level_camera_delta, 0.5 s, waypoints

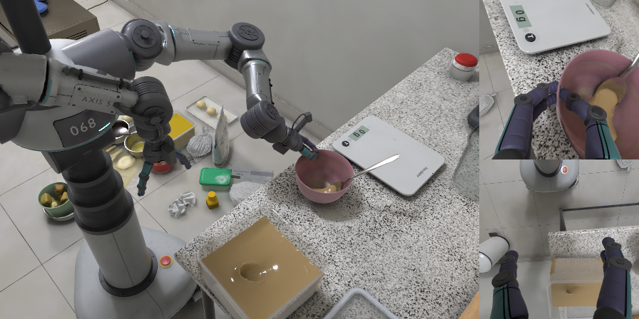R -134 583 486, 0 100 0, 73 0 69, 83, tips 0 -50 96, 8 49 97, -8 49 97. L 170 691 643, 74 67 8, 24 -15 -96, 0, tips 0 5 95, 8 -4 96, -8 -5 97. Camera 1512, 0 74 67, 100 0 0

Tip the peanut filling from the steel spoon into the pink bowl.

R500500500 L494501499501494500500t500490495i500508496m500510495
